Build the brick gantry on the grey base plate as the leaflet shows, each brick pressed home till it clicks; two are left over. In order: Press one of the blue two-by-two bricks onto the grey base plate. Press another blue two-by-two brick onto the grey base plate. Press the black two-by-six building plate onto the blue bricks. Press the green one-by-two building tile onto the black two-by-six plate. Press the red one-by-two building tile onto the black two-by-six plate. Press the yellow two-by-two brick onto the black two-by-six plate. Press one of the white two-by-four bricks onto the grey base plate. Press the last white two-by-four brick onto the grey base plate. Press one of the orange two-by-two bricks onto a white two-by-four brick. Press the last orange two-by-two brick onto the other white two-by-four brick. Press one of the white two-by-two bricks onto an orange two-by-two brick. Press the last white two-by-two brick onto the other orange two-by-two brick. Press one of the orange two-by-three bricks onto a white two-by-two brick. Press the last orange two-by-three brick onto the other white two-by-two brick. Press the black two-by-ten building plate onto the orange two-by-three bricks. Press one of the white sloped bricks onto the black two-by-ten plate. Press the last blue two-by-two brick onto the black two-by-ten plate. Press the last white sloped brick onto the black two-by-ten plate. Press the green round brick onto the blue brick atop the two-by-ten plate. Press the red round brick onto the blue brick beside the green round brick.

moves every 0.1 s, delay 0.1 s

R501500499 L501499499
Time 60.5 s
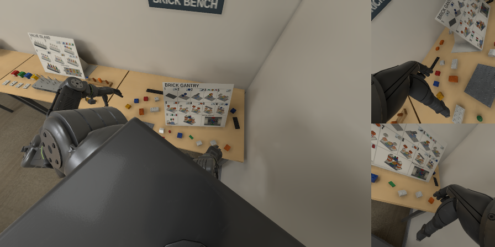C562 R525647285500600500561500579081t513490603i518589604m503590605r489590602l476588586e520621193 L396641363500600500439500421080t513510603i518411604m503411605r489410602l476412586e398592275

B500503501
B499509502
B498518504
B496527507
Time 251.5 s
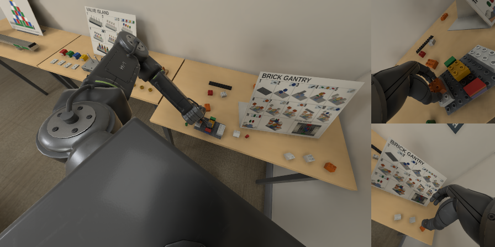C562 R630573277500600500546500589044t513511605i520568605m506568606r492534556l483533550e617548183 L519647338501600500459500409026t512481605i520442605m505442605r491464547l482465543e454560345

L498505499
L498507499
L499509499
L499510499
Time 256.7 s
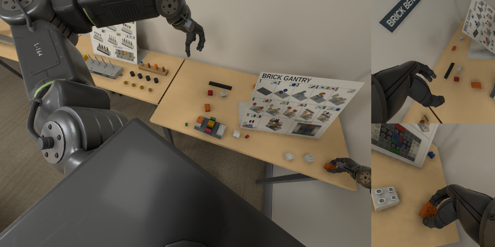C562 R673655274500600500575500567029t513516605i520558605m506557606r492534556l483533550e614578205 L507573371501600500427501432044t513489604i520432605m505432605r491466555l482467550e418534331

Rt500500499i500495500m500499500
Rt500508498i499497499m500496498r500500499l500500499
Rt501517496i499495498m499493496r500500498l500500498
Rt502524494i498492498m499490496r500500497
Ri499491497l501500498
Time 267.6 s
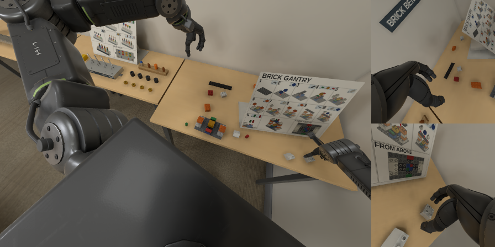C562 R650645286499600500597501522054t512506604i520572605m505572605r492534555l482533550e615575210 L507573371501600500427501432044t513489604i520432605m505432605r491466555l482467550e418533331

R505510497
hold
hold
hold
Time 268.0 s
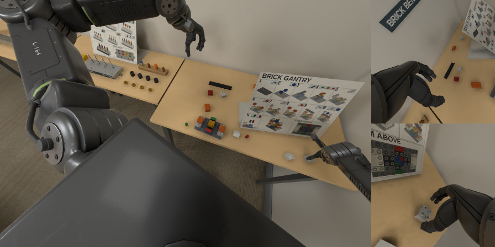C562 R652649285500600500598500519054t512506604i520572605m505572605r492534555l482533550e615576211 L507573371501600500427501432044t513489604i520432605m505432605r491466555l482467550e418533331

hold
hold
hold
R498499500
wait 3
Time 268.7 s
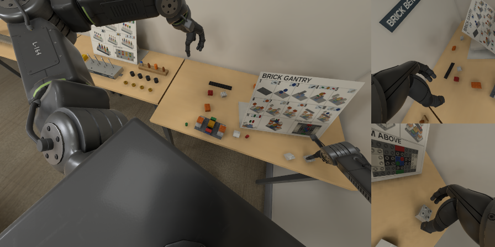C562 R652649285500600500598500519054t512506604i520572605m505572605r492534555l482533550e615576211 L507573371501600500427501432044t513489604i520432605m505432605r491466555l482467550e418533331

hold
R499506499t501506500i500494500m500495500
R499511499
R499515499i500494500m500495500
R500514499t500505500i500495500m500495500
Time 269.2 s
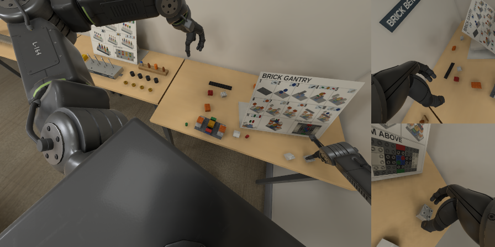C562 R652651285500600500598500520045t513510604i520567605m505568605r492534555l482533550e614577212 L507573371501600500427501432044t513489604i520432605m505432605r491466555l482467550e418533331

R500511499t500504500i500495500m500495500
R500507499t500504500i500495500m500495500
Rt500504500i500496500m500495500
Rt500504500i500496500m500495500
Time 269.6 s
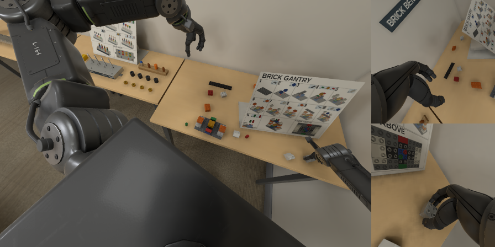C562 R652654285500600500598500520035t513515604i520561605m505563605r492534555l482533550e613579212 L507573371501600500427501432044t513489604i520432605m505432605r491466555l482467550e418533331

Rt500504500i500496500m500495500
Rt500504500i500496500m500495500
Rt499500500i500501500m500499500
Rt500508499i499498500m500497499r500500499
Rt501516496i499494498m500494497r500500497l500500498
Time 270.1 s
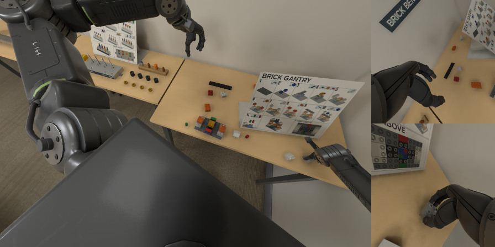C562 R652655285500600500598500520030t513517605i520559605m505559605r492534555l482533550e613579212 L507573371501600500427501432044t513489604i520432605m505432605r491466555l482467550e418533331

Rt502522494i499490497m500491496l501500498
Rm500490496
Ri499489498m499489497r500500498l501501498
Rr500500498
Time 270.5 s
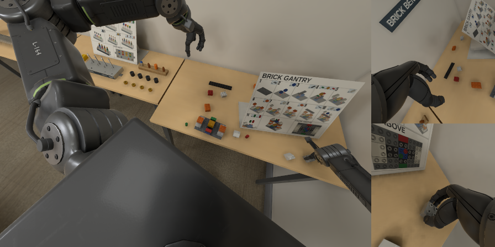C562 R652655285500600500598500520027t513519604i520558605m506558605r492534553l483533548e613579212 L507573371501600500427501432044t513489604i520432605m505432605r491466555l482467550e418533331

Rr500500498l500500498
R499493499500498501500
R498482499500496501500t502521494r500500498l500500498
R490469503500490500500
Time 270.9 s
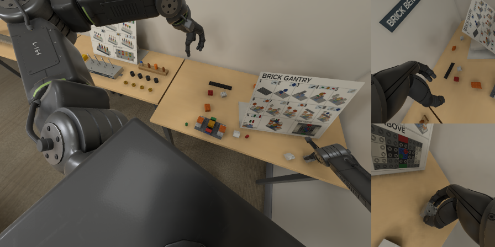C562 R652654285500600500598500520026t513519604i520557605m505558605r492534551l482533546e614578211 L507573371501600500427501432044t513489604i520432605m505432605r491466555l482467550e418533331

R477459507500481500500
R462456514500473500500m500490496r500501498l500501498e509477482
R449460519500467500500e507480485
R440467522500465500500e505484493
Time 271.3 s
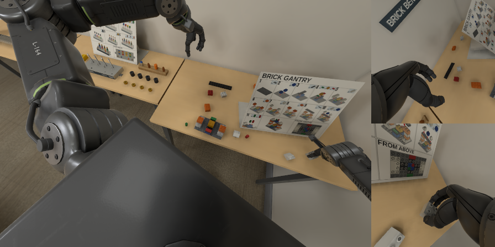C562 R642640289501600500589499545026t513519604i520557605m505558605r492535548l482534543e616572206 L507573371501600500427501432044t513489604i520432605m505432605r491466555l482467550e418533331

R434474524500464500500e503490499
R432479525500464501500t501521494r500501499e502493505
R430483525500464501500e501496511
R430486526500464501500e500498516
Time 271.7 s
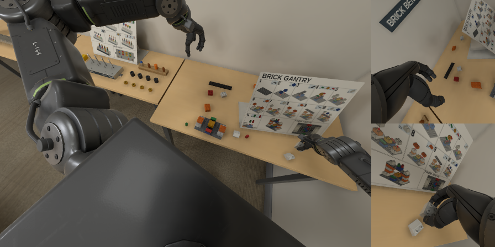C562 R621632297501600500565499576026t513519604i520557605m505558605r492535547l482535543e617569206 L507573371501600500427501432044t513489604i520432605m505432605r491466555l482467550e418533331

R429488526500464501500e499499521
R429490526501464501500e498499525
R429492526501464501500
R429493526501465500500
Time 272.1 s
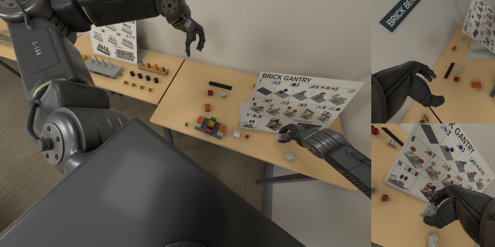C562 R601629305501600500534499594026t513519604i520557605m505558605r492536547l482535543e617569214 L507573371501600500427501432044t513489604i520432605m505432605r491466555l482467550e418533331

R429495526500465500500
R429496526500464500500
R429497526500464501500e487498546
R429499526501464501500e484496549
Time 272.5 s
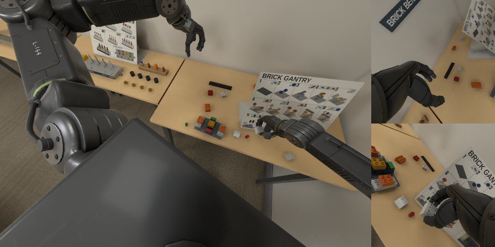C562 R578628314501600500495500600026t513519604i520557605m505558605r492536547l482535543e614569226 L507573371501600500427501432044t513489604i520432605m505432605r491466555l482467550e418533331

R429500526501465501500
R429502526501465501500
R429503526501464501500
R429505526501464501500
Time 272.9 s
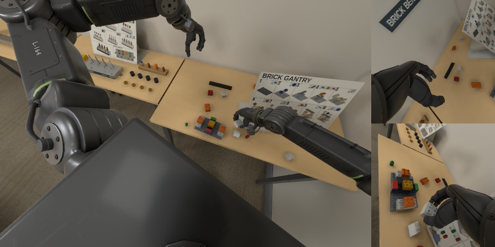C562 R552628323500600501452499588026t513519604i520557605m505558605r492536547l482535543e606568243 L507573371501600500427501432044t513489604i520432605m505432605r491466555l482467550e418533331

R430507526501464501500
R432510525501466501500
R436513524501467501500
R445517520501471501500
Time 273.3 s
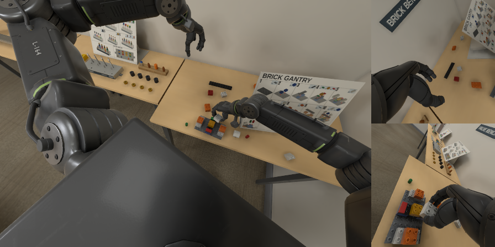C562 R531631332499600500422499563026t513519604i520557605m505558605r492536547l482535543e592571259 L507573371501600500427501432044t513489604i520432605m505432605r491466555l482467550e418533331

R459521514501477501500
R475521507501485501500
R488518502501492500500
R496512500
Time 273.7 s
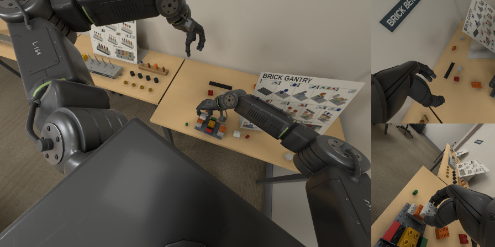C562 R520638336499600501410498545026t513519604i520557605m505558605r492536547l482535543e580577265 L507573371501600500427501432044t513489604i520432605m505432605r491466555l482467550e418533331

R499507499
R500504499
hold
Rt503521494
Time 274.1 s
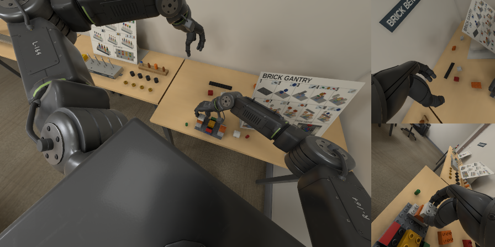C562 R520640336499600501410499544026t513519604i520557605m505558605r492536547l482535543e579579265 L507573371501600500427501432044t513489604i520432605m505432605r491466555l482467550e418533331

hold
hold
hold
hold
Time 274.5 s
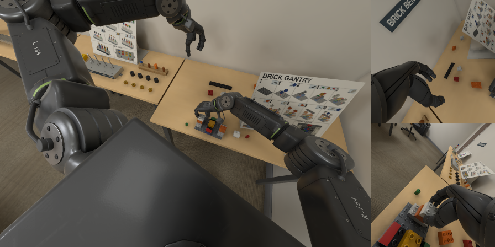C562 R520640336499600501410498544026t514519604i520557605m505558605r492536547l482535543e579579265 L507573371501600500427501432044t513489604i520432605m505432605r491466555l482467550e418533331

hold
hold
hold
R501499498
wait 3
R499501499499499501500
R498503499498498501500t501521494
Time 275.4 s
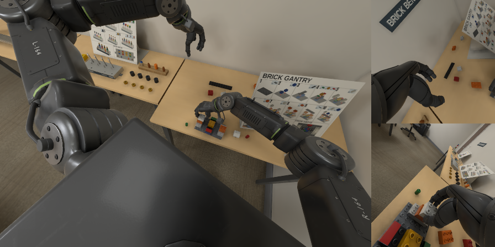C562 R520640336499600501410498544026t514519604i520557605m505558605r492536547l482535543e579579265 L507573371501600500427501432044t513489604i520432605m505432605r491466555l482467550e418533331

R497504499
R498503499
R500502499
R501502498
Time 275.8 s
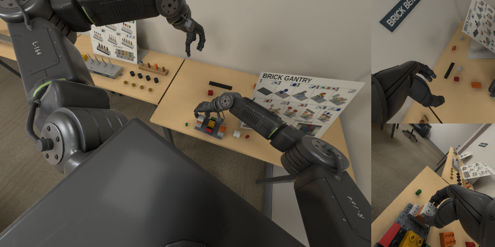C562 R519642336498600499409499542026t513519604i520557605m505558605r492536547l482535543e577580265 L507573371501600500427501432044t513489604i520432605m505432605r491466555l482467550e418533331

R500501498
R498501499
R498500500
R499500501
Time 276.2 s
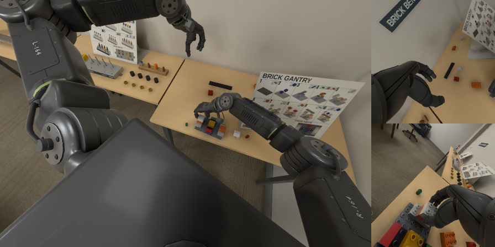C562 R519642336498600499409498542026t513519604i520557605m505557605r492536547l482535543e576580266 L507573371501600500427501432044t513489604i520432605m505432605r491466555l482467550e418533331

R501500501
R503500499
R502501498
R501502497
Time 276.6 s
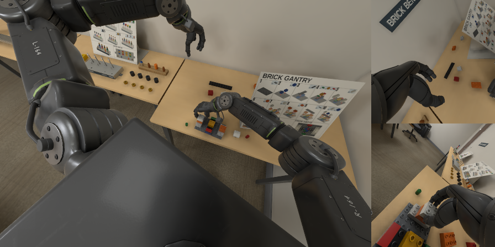C562 R519642336498600499409498542026t513519604i520557605m505558605r492536547l482535543e576580266 L507573371501600500427501432044t513489604i520432605m505432605r491466555l482467550e418533331

R500504497
R500507498
R500509498
R500510498
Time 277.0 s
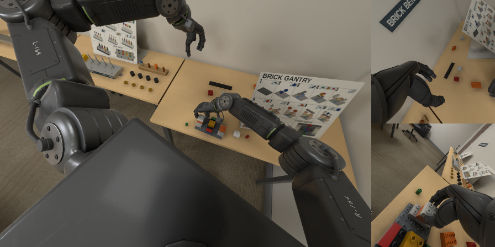C562 R519643337498600499409498542026t513519604i520557605m505557605r492536547l482535543e576581266 L507573371501600500427501432044t513489604i520432605m505432605r491466555l482467550e418533331

hold
hold
hold
hold
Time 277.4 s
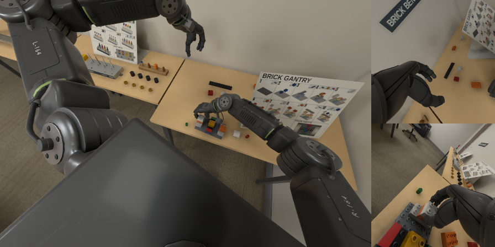C562 R519644337498600500409498542026t513518604i520557605m505557604r492536547l482535543e576581266 L507573371501600500427501432044t513489604i520432605m505432605r491466555l482467550e418533331

R500506498
Rt501521494m500492498
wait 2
R500502498t501511498i499495499m500496499
R500500498t501500500i500499500m500499500
R500499498t500499500i500501500m500501500
Rt500498500i500502500m500501500
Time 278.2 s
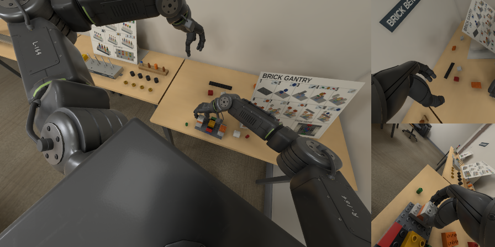C562 R519644336498600499409499542030t513516604i520558606m506559605r492536547l482535543e576581265 L507573371501600500427501432044t513489604i520432605m505432605r491466555l482467550e418533331

R500497498t500498500i500502500m500502500
R500493498t500498500i500503500m500503500
R500484498500501500500t500494500i500508500m500508500r500500502l500500502
R501473498500504500500t500495500r500499503l500499503
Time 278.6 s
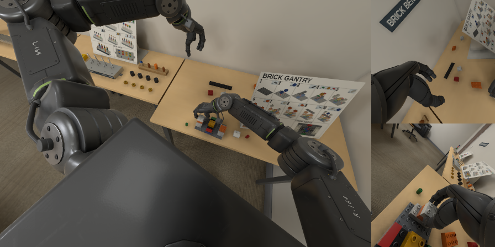C562 R519641336498600499410499543039t513513604i520564606m506564605r492535548l482535544e576580266 L507573371501600500427501432044t513489604i520432605m505432605r491466555l482467550e418533331

R503458497500509500500t500497500r500499506l501498503
R506446496500514500500r500499505l500499504e527466498
R511437492500517500500e532459495
R516434489500519500500l500500503e533456492
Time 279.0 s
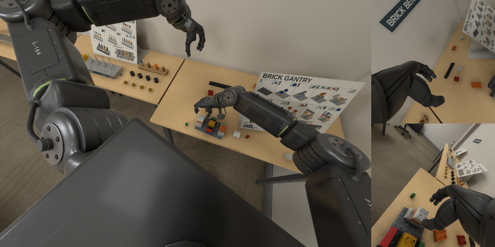C562 R521625335498600500417499556044t513511604i520567605m506567605r492534553l482533548e585571265 L507573371501600500427501432044t513489604i520432605m505432605r491466555l482467550e418533331

R522435486500519500500r500500502e534458486
R528437483500520500500e534458482
R534441480500520500500l500500501
R539445477499520500500
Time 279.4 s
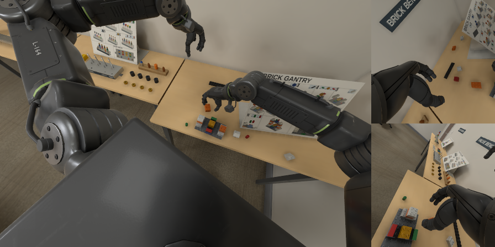C562 R530604330499600501432499573044t513511604i520567605m506567605r492534555l482533550e596557259 L507573371501600500427501432044t513489604i520432605m505432605r491466555l482467550e418533331

R543449475499520500500
R547453473499520500500
R550458472499520500500
R552462470499520500500
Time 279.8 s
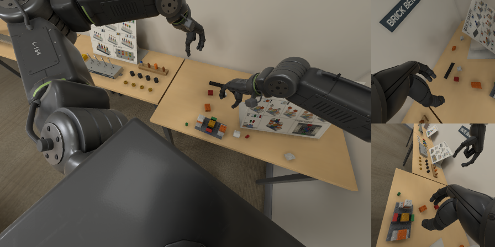C562 R543591323499600501448498585044t513511604i520567605m506567605r492534555l482533550e607547247 L507572371501600500427501432044t513489604i520432605m505432605r491466555l482467550e418533331

R555466469499520500500e525479453
R556468468499520500500e523481450
R558472468499520499500e520482448
R559475467499520499500
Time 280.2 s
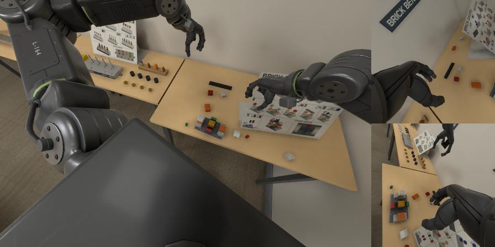C562 R561581313499600501469499595044t513511604i520567605m506567605r492534555l482533550e615541231 L507573371501600500427501432044t513489604i520432605m505432605r491466555l482467550e418533331

R560478467499520499500
R561480466499520500500
R561483466499520500500
R562486465499520499500
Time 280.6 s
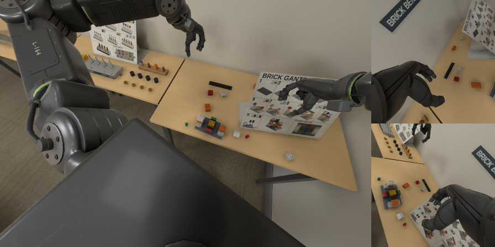C562 R583573302499600501494499600044t513511604i520567605m506567605r492534555l482533550e619539213 L507573371501600500427501432044t513489604i520432605m505432605r491466555l482467550e418533331

R562488465499521499500
R562490465499521499500e500501453
R562493465499521500500e498502455
R563495465499520500500e496503458
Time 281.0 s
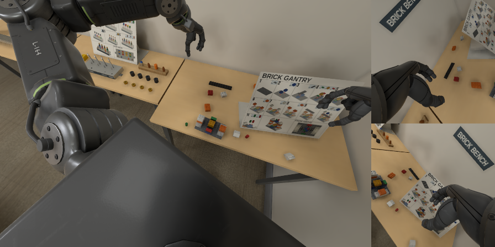C562 R600570292499600501514499599044t513511604i520567605m506567605r492534555l482533550e619540198 L507573371501600500427501432044t513489604i520432605m505432605r491466555l482467550e418533331

R563498465499520500500e495505463
R562500466499520499500e494505467
R555503469499518499500
R547505474499515499500
